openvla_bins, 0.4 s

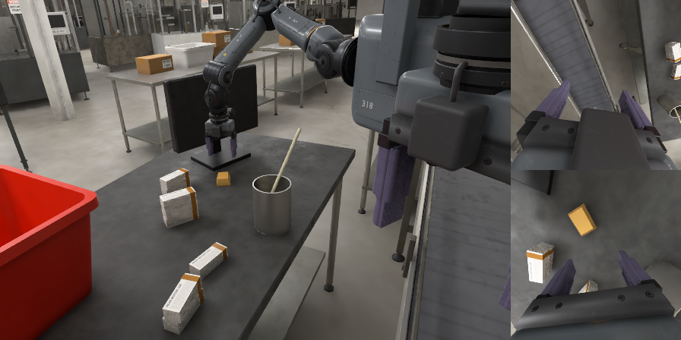R -122 -64 1244, 3 89 45, 97 7 -23, 80. L 144 55 255, 3 89 45, -50 -37 78, 94. Camera 658, -3 -89 -45

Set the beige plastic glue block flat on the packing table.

126 153 188 126 83 105 217 128 128 128 128 128 128 255
